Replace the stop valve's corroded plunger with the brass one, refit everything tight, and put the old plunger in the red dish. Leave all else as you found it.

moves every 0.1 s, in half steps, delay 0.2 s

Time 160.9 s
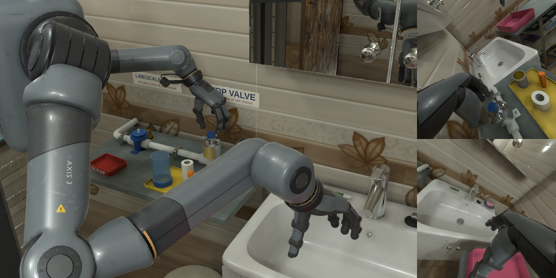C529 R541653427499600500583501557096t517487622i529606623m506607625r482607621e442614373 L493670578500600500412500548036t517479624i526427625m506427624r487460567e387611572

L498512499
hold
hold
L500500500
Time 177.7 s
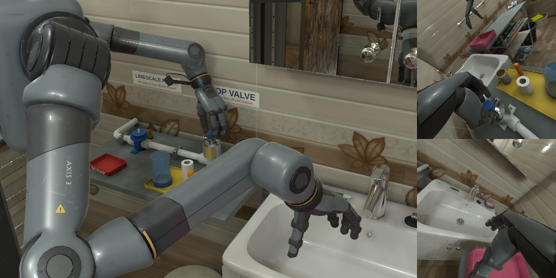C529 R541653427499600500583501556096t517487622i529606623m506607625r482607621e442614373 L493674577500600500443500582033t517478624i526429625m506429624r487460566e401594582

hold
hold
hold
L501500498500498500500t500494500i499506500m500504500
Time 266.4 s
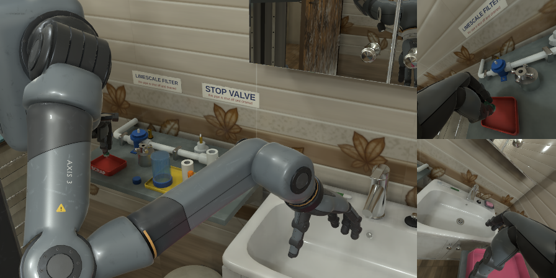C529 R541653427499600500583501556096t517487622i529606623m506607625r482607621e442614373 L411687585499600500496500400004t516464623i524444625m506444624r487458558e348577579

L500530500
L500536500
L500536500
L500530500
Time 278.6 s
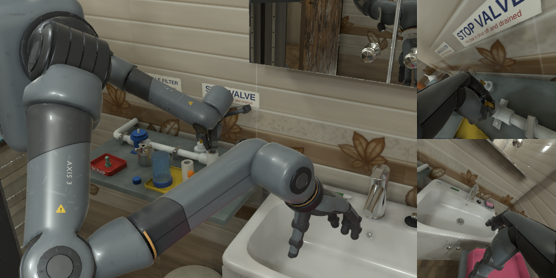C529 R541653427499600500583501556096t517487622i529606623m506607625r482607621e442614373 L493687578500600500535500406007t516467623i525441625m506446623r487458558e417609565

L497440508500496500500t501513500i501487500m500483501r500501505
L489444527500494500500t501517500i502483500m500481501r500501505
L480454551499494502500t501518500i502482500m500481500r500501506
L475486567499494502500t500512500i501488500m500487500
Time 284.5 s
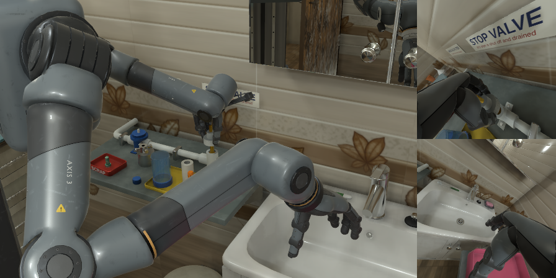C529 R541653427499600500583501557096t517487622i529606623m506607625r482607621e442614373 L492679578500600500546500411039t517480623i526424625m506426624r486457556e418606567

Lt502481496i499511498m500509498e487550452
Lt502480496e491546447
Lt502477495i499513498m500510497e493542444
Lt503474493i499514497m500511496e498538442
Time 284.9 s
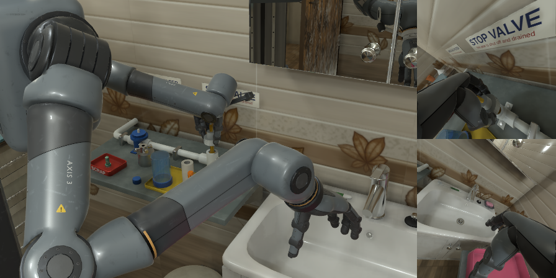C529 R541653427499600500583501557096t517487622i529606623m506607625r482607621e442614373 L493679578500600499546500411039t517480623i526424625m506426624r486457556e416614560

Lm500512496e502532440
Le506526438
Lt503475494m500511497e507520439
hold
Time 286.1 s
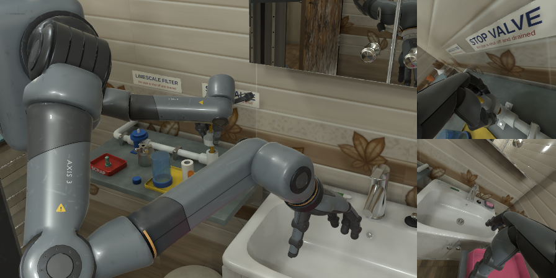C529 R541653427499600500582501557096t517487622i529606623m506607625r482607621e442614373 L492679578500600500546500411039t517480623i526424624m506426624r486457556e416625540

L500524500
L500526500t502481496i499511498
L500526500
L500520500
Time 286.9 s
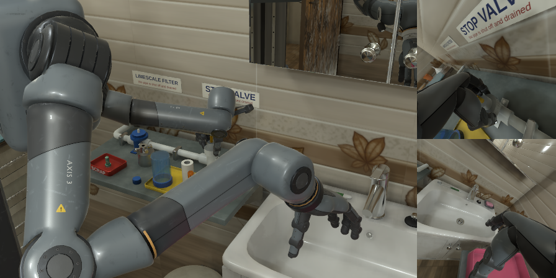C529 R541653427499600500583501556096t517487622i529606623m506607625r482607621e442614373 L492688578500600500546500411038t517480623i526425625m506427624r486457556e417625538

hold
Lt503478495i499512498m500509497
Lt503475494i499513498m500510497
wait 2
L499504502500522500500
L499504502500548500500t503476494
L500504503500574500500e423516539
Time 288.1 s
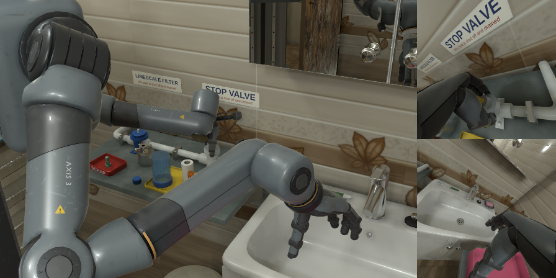C529 R541653427499600500582501557096t517487622i529606623m506607625r482607621e442614373 L492688578499600500485500401038t516480623i526425625m506427624r486457556e397627549

L502504501499608502500
L501504498499608502500t503478495i499511498e461438581
L501504498497604500500t503476494i499512498m500510497
L501504498497592500500t503474493i499513498m500511497
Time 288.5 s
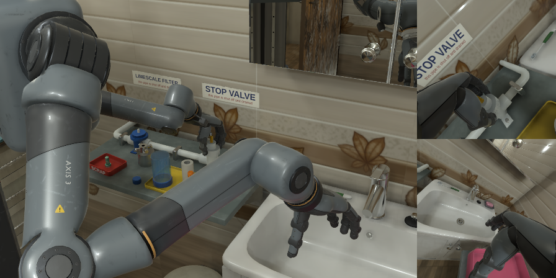C529 R541653427499600500582501557096t517487622i529606623m506607625r482607621e442614373 L492688578499600501425500434038t517480623i526425624m506427624r486457556e386621561

L501504498498578499500t503473493i499514498
L501502498497570500500
L500502500499562502500t503474493
L499504502499554502500e556434529
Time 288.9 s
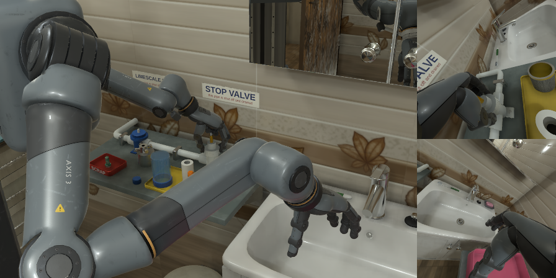C529 R541653427499600500582501557096t517487622i529606623m506607625r482607621e442614373 L493688578500600501400500498038t516480623i526425625m506427624r486457556e386604578

L500504503500550503500t503478495i499511498m500508498
L502502501502552501500m500509498e533502493
L503502500500566503500m500508498e528540474
L500502500499578502500
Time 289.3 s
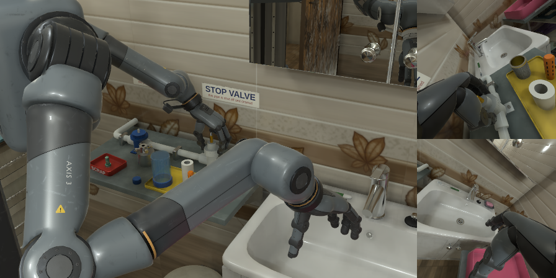C529 R541653427499600500583501556096t517487622i529606623m506607625r482607621e442614373 L493688578500600501411500545038t517480624i526425625m506427624r486457556e399591584

R502500504 L498502499497568500500
L498502499499536502500
hold
hold
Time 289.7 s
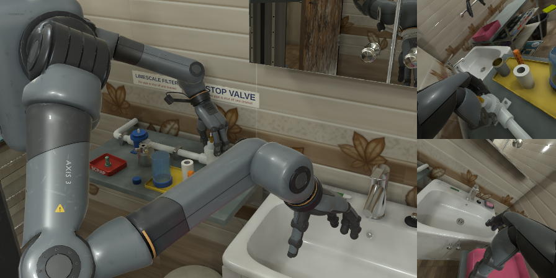C529 R541653428499600500583501556096t517487622i529606623m506607625r482607621e442614373 L493688578501600500442501581038t517480624i526425625m506427624r486457556e407596579

R497500498 L500502497502498501500t501483496i499509498m500506498
R498500499 L500502497502494501500t501494499i500503499m500503499
L498502499499478502500t501500500i500499500m500499500
L498502499500462500500t501501500i500498500
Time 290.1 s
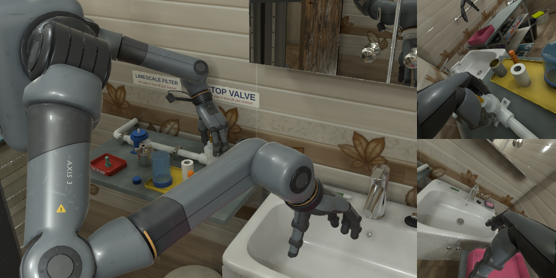C529 R541653427499600500582501557096t517487622i529606623m506607625r482607621e442614373 L493688578501600500443500582038t517480624i526425625m506427624r486457556e408596579

L497502500500450500500t501501500i500498500m500498500
L497502500500440500500t501501500i500497500m500498500
L499500502501436498500t501505500i500495500m500495500r500500501
L500498500501438498500t500507500i501494500m500493500r500501505e450514499
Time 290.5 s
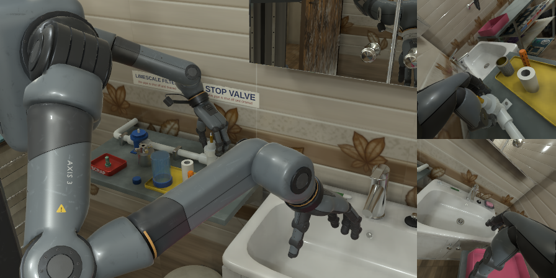C529 R541653427499600500582501557096t517487622i529606623m506607625r482607621e442614373 L493688578500600500424500565043t517483624i526423625m506425624r486457556e401595581

L501498496498440499500t500505500i500496500r500501506
L501500496500440497500i500499500m500497500r500501505
L502498497500436497500r500501505
L502500497501422498500r500501505
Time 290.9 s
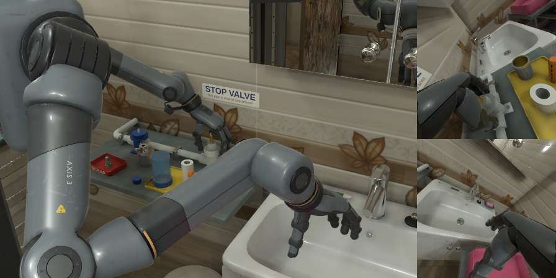C529 R541653427499600500582501557096t517487622i529606623m506607625r482607621e442614373 L493688578499600500402499517055t517489624i527417625m506417624r487459561e389601580

L500500500501408498500
L499500502502400497500
R501500498 L500498503504396498500
L500498503503392500500e551554413
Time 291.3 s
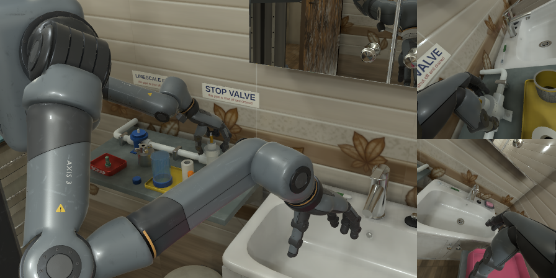C529 R541653427499600500583501557096t517487622i529606623m506607625r482607621e442614373 L493688578500600499410499457055t517489624i527418625m506417624r487460566e384620562

L500500503502392501500
L502500501503392500500
L500500500503392500500e595502450
L498500499502394501500e600480483
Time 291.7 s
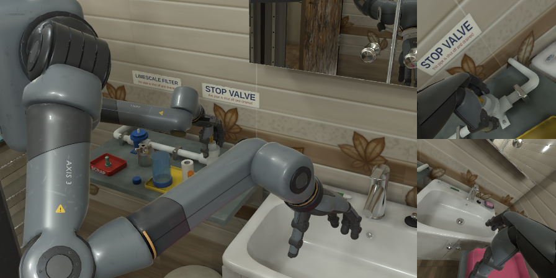C529 R541653427499600500583501556096t517487622i529606623m506607625r482607621e442614373 L493688578500600499459499409055t517489624i527418625m506417624r487460566e393628549

L500496503502398501500e602470487
L500496503502434501500
L500498497500476500500
hold
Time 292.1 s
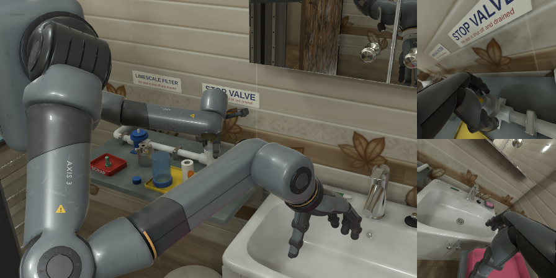C529 R541653427499600500583501556096t517487622i529606623m506607625r482607621e442614373 L493688578500600500537500407055t517489624i527418625m506417624r487460566e413625541

L497498500
hold
hold
hold
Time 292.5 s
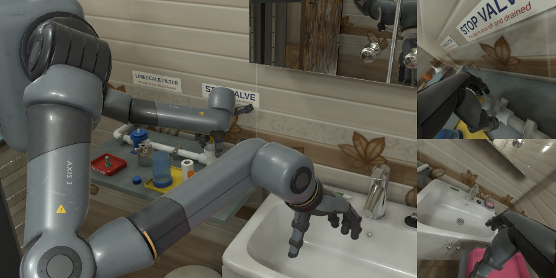C529 R541653427499600500583501556096t517487622i529606623m506607625r482607621e442614373 L492688578500600500546500411055t517489624i527418625m506417624r487460566e416624540

L502502501
hold
hold
Lt500498500i500502500m500502500
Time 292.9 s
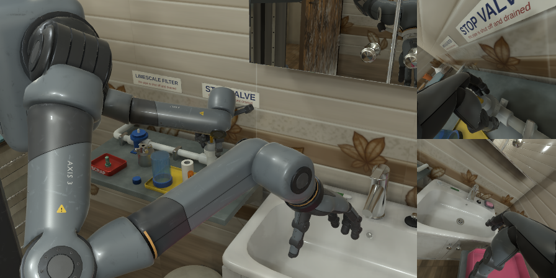C529 R541653427499600500582501557096t517487622i529606623m506607625r482607621e442614373 L493688578500600500546500411055t517489624i527418625m506417624r487460566e417624540

L498500499500502500500t500492500i499508500m500507500
Li499508500m500508500
L500500500502502501500t500491500i500504500m500503500r500500499
L500498500500504500500t499500500i500501500m500501500r500500501
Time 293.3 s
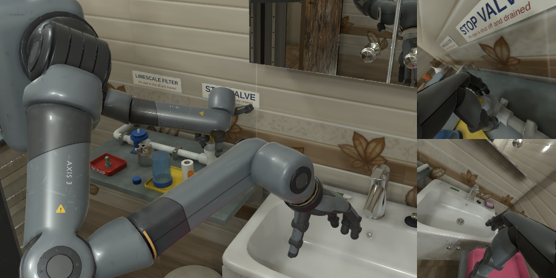C529 R541653427499600500582501557096t517487622i529606623m506607625r482607621e442614373 L493688578500600500546500411051t517487624i527420625m506420624r487460566e416624540

L500498500500508500500t500495500i500503500m500503500r500501500
L499500502499526502500t501483497i499510499m500509498r500500498
L500500500499548502500t502470492i499516497m500515496
L499500502500572500500t503468490i499517496m500515495r500500497e426510538
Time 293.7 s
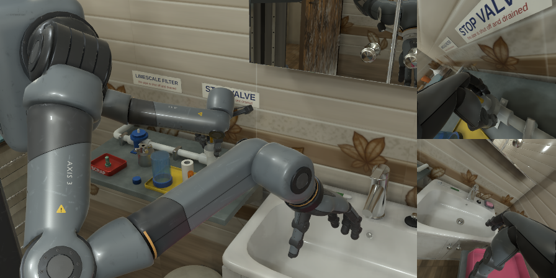C529 R541653427499600500583501556096t517487622i529606623m506607625r482607621e442614373 L493688578500600500543500409043t517483624i526424625m506424624r487460567e415625541

L499500502500592500500t503466489i498519495m500517494r500500497
L499500502500602500500m500517495r500500497
L499502502500604500500t503468490i499518496r500500497e414476570
L499502502499604502500t503470491i499517496m500516495r500500497
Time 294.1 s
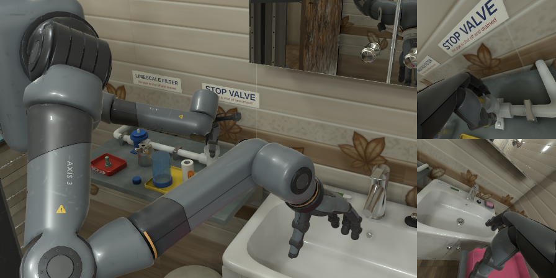C529 R541653427499600500583501556096t517487622i529606623m506607625r482607621e442614373 L493688578499600500482500402038t517480624i526426625m506426624r487460563e396626551

L499502502497604500500t503472492i499515497m500514496
L499502502497604500500t502475493i499514497m500513496r500499497e464434578
L500502500499602502500t502477495i499513498m500512497
L500502500497588500500t502478495i499512498r500499498
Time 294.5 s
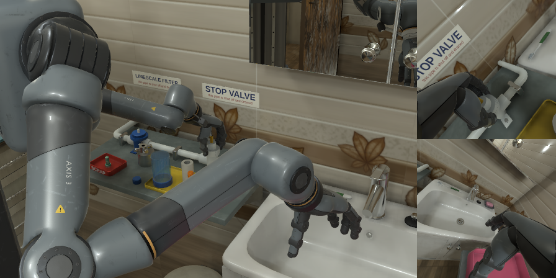C529 R541653427499600500582501557096t517487622i529606623m506607625r482607621e442614373 L493688578500600501423500436038t517480624i526426625m506426624r487460560e386619563

L499502502497574500500t502479495m500511497r500499499
L500502500499566502500t503480495i499510498m500510497r500499499
L500502503499558502500r500499499
L501500506499548502500t503477495i499512498m500511497r500499499e557432528
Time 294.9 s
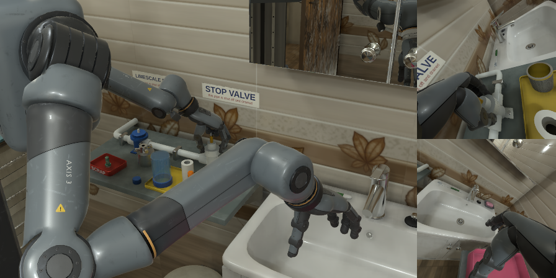C529 R541653427499600500582501557096t517487622i529606623m506607625r482607621e442614373 L493688578500600501400500499039t516481624i526426625m506426624r487458557e387602579

L498500506502544501500t503472493i499513497m500512497
L500500503502546501500t502470492i499515497m500514496e532496498
L503500502500554503500e521534481
R499500504 L500502503500570503500t501471492e529552470
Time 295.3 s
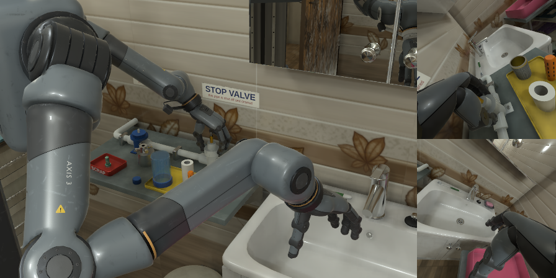C529 R541653427499600500583501556096t517487622i529606623m506607625r482607621e442614373 L493688578501600501409500542038t518481624i526426625m506426624r486457556e400588585

L500502503499576502500t501472492m500513496
L500502503498550503500t500473493i499514497m500512496
R503500500 L502500501499518502500t500474493
Lt500475494i499513497m500511497
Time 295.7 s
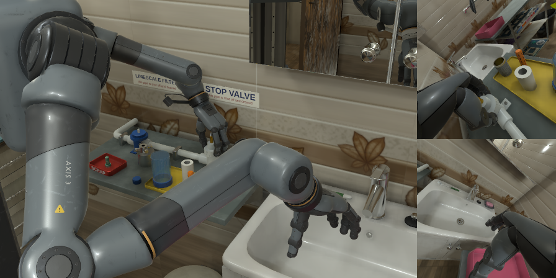C529 R541653427499600500583501556096t517487622i529606623m506607625r482607621e442614373 L493688578501600500440501580038t518481624i526426625m506427624r486457556e407596579

Lt500476494
Lt500482496i499509498m500508498
Lt500494499i500503499m500503499
L502500501500494503500t500501500i500499500m500500499
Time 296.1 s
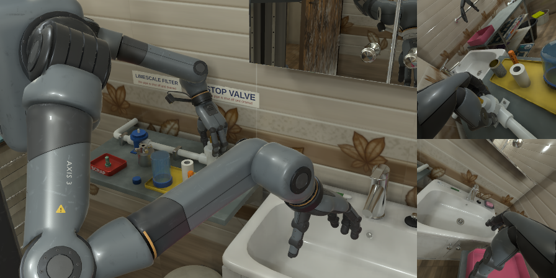C529 R541653427499600500582501557096t517487622i529606623m506607625r482607621e442614373 L493688578501600500443501582038t517481624i526426625m506426625r486457556e408596579

L502500501502478501500t500501500i500499500m500499500
R500500500 L500500503500460500500t501501500i500498500m500498500
L499502502500450500500t500502500i500498500m500498500
L499502502500442500500t500505500i500495500m500495500r500501502
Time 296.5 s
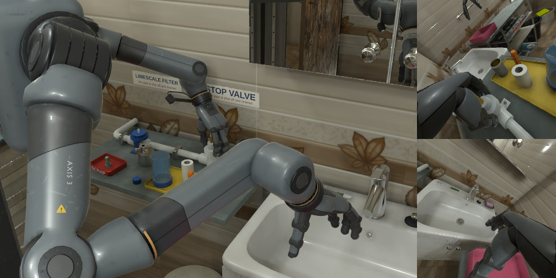C529 R541653427499600500582501557096t517487622i529606623m506607625r482607621e442614373 L493688578501600500434500575043t517484624i526424625m506425624r486457556e404595581

L497500500500440500500t500506500i501493500m500494500r500501505
L498500496500442500500t499504500r500503507e458508502
L501500496500442497500i500498500r500502507
L501500496500442497500r500501505
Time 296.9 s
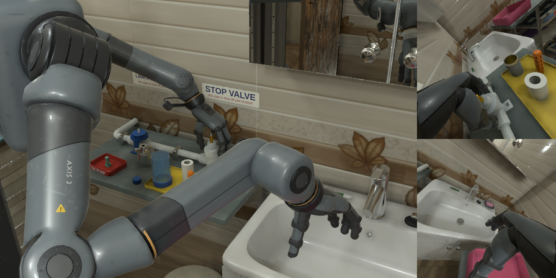C529 R541653427499600500583501556096t517487622i529606623m506607625r482607621e442614373 L493689579499600501411499545051t518487624i527420625m506421624r487458558e397593583

L500500497500440497500r500500503
L500502500500426500500r500500502
L500502500500410500500
L499500502503400500500
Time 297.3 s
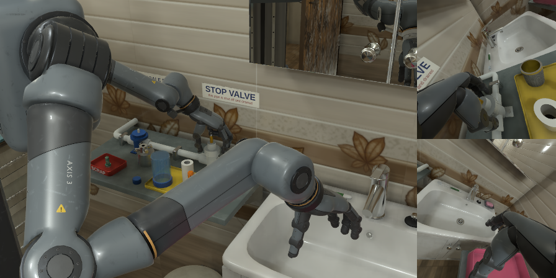C529 R541653427499600500583501557096t517487622i529606623m506607625r482607621e442614373 L493688577500600500400500503055t517489624i527417625m506418624r487460565e387603578

L498502503503394500500
L499502504502392501500e545558414
L498502503502392501500
L498502503502392501500
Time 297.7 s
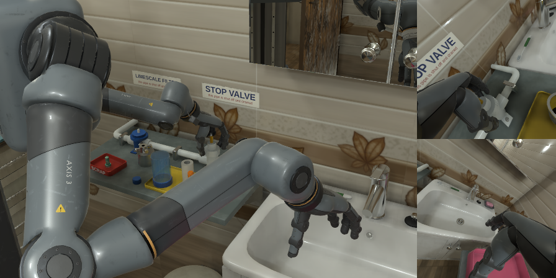C529 R541653427499600500583501557096t517487622i529606623m506607625r482607621e442614373 L493688578501600500423500436055t517489624i527418625m506418624r487460566e385622559

L497504500500392503500e594510442
L497504498500392503500e601484478
L497502500500394503500e604470485
L496500502500424503500
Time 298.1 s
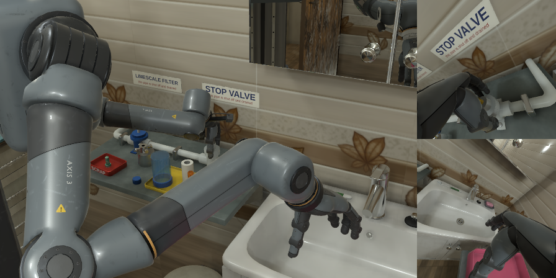C529 R541653427499600500582501557096t517487622i529606623m506607625r482607621e442614373 L493688578501600500494500400055t517489624i527418625m506418624r487460566e402628544

L497500498500468503500
hold
hold
hold
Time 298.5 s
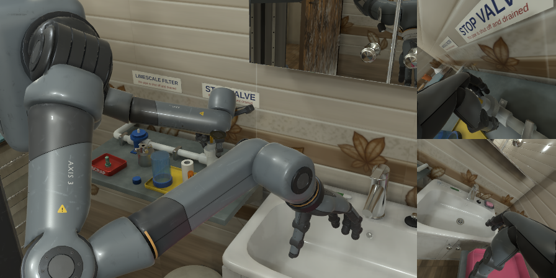C529 R542653427499600500583501556096t517487622i529606623m506607625r482607621e442614373 L493688578500600501546501411055t517489624i527418625m506418624r487460566e417624541

hold
L500502497
hold
hold
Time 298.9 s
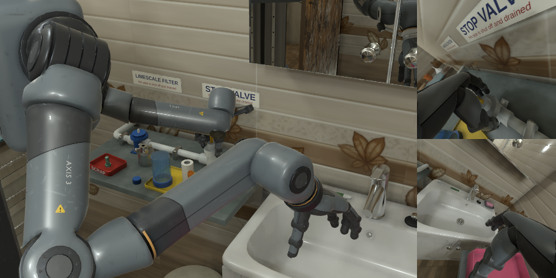C529 R541653427499600500583501557096t517487622i529606623m506607625r482607621e442614373 L493688578500600501546501411055t517489624i527418625m506418624r487460566e417624541

hold
Lt500496500i500504500m500504500
Lt500490500i499509500m500509500
L500500500500502500500t500497500i500501500m500501500
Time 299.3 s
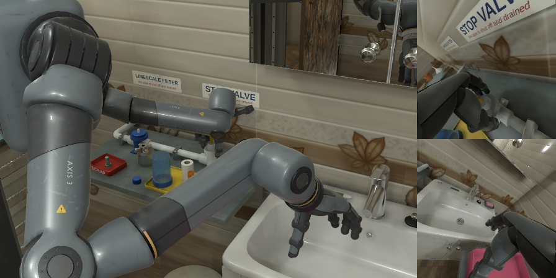C529 R541653427499600500582501557096t517487622i529606623m506607625r482607621e442614373 L492688578500600501546501411055t517489624i527418625m506418624r487460566e417624541

L500500500500504500500t501487498i500506499m500506499r500500499
L498500499500504500500t500501500i500501500m500503500r500500501
L497500500500508500500i500501500
L499500502500526500500t500495500i500503500m500501500r500500501
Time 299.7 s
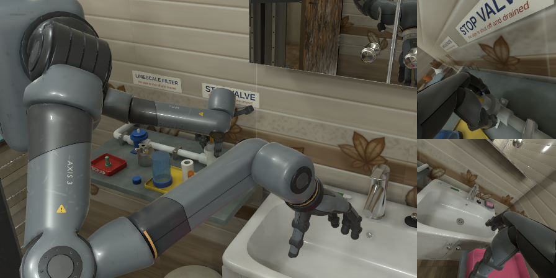C529 R541653427499600500582501557096t517487622i529606623m506607625r482607621e442614373 L493688578499600500545501411044t517483624i526422625m506423624r487460566e416624541

L500500500500546500500t501481497i499509499m500507498r500500498
L500500500500572500500t503468491i499515497m500513496r500500497e429508541
L500500500499594502500t503468490i499517496m500515495
L500500500499602502500t503467490i498519496m500517495r500500497
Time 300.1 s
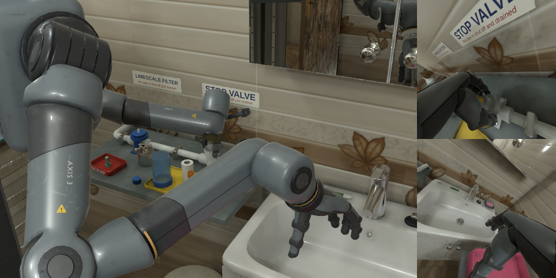C529 R541653427499600500582501557096t517487622i529606623m506607625r482607621e442614373 L492689578499600501526501404040t517481624i526424625m506425624r487460567e410626543

L502500501498604499500t503468490r500500497e415474568
L502502501498604499500
L500502500499604502500t504470491i499517496m500515495r500500497
L501502498499604502500t504473492i499515497m500513496r500500497e468434576
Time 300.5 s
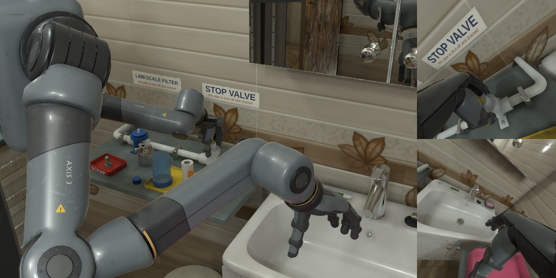C529 R541653427499600500582501557096t517487622i529606623m506607625r482607621e442614373 L492688578499600501454500411038t516480624i526425625m506426624r487460563e392623557

L501502498497602500500t503476493i499514497m500512496
L501502498497588500500t504477495i499513498m500511497r500499497
L500502497498574499500t504478495i499512498
L500500497497566500500m500510497
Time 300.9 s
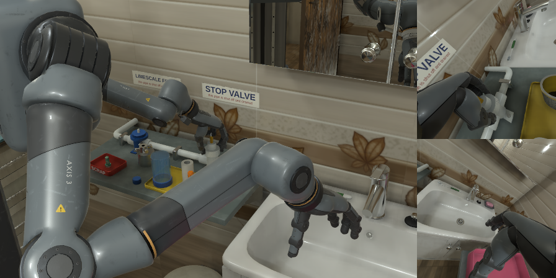C529 R541653427499600500582501557096t517487622i529606623m506607625r482607621e442614373 L492689578499600501404500471038t516480624i526425625m506426624r487460559e385610573

L500500497499554502500r500499499e564406545
L500500500499544502500e564422528
L499500502500538503500t504476494i499512498m500511497r500498499
L500500500502536501500t503474493i499513497e528490500
